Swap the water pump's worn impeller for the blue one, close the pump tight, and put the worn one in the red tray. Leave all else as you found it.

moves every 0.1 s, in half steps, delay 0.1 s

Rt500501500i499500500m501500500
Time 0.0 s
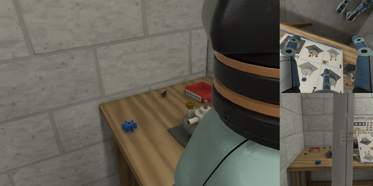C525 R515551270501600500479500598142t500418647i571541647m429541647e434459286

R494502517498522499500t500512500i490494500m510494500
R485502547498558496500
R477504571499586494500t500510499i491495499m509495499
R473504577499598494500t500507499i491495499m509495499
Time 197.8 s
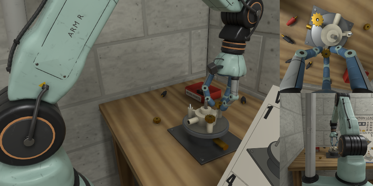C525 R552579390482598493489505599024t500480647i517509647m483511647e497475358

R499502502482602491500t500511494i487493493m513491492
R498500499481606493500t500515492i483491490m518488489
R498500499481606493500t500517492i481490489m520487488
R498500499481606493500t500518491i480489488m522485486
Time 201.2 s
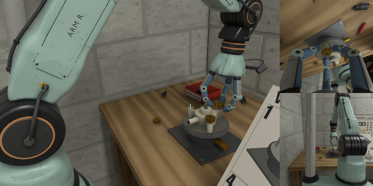C525 R551579390483598493442484420038t500473646i524514647m477513646e496475358

R496442502500494500500
R478438510507464500500
R459448517513430501500
R446470523516408501500
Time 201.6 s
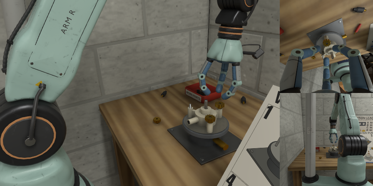C525 R548568392484599494458488410038t500473646i524514647m477513646e492471356

R442492525518400502500
R441504527516398501500
R441510527514396500500
R440516524514398500500
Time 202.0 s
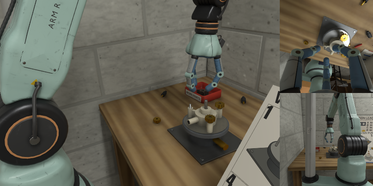C525 R536567397489599495531499405038t500473646i524514647m477513646e482465354

R440520524514396500500
R441526527513396499500
R441534527511396497500
R441546527508396498500
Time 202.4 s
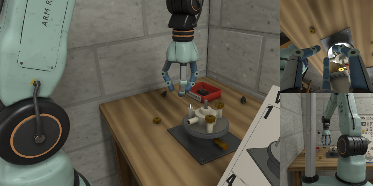C525 R523572403494600498589504454038t500473646i524514647m477513646e476463353

R442554525507398497500
R445558524507402497500
R447558524507408497500
R458548518505426496500
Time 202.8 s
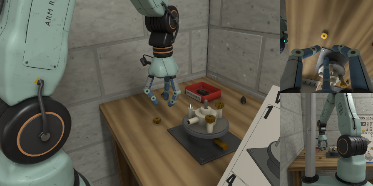C525 R511584408498600499596502527038t500473646i524514647m477513646e474463356

R469534511502448497500
R482518505501472498500
hold
hold
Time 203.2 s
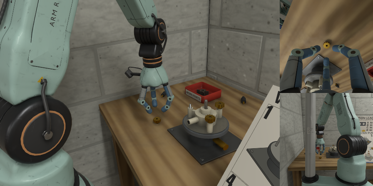C525 R505590411501600500582499557038t500473646i524514647m477513646e474464359

hold
hold
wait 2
R501530503t500501500i497498499m502499499
R501558503t500505499i492495497m507496498
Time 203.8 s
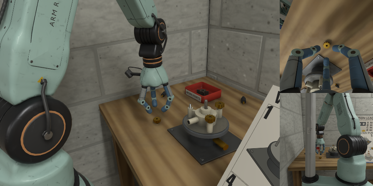C525 R506590411501600501582499557038t500473646i524514647m477513646e474464359

R501558503t500500501i499500500m500500501
R500540500i502502501m498501501
R500520500
R500508500t500499500
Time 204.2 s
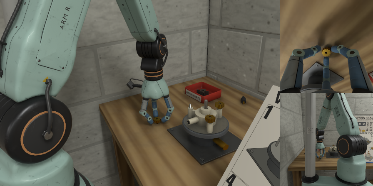C525 R506601411500600500582500557035t500474647i521513646m478513646e479468366

Ri501500500
hold
Rt500506500i496497500m505497500
Rt500510500i491495500m509495500
Rt500506498i493496497m507496497
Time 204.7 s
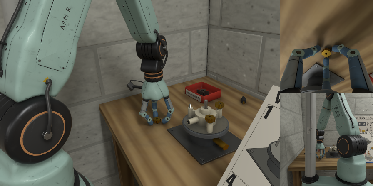C525 R506602411500600500582499557031t500477647i521512647m479512647e479469367

Rt500504500i497498500m503498500
Rt500506498i494496497m507496497
Rt500514494i484491492m516491492
Rt500521489i475486484m525485484
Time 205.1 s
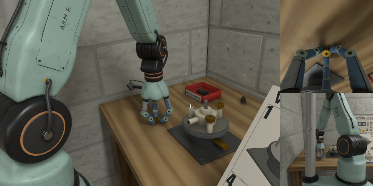C525 R506602411500600500582499557021t500482647i516509646m484510646e479469367

Ri475486483m525485483
R500496500t500520489i476486484
R500484500
R500470500
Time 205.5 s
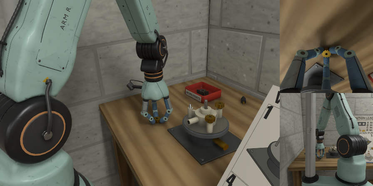C525 R506601411500600500582499557019t500483646i515509646m484509646e479468366

R500456500
R500452500
R500468500
R500488500
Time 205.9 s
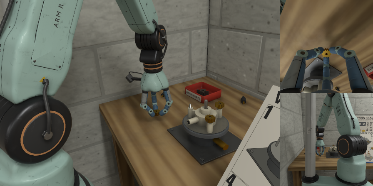C525 R506592411501600501582499557019t500483646i515509646m484509646e475465361

hold
hold
R511480493499462502500
R524460484499422502500
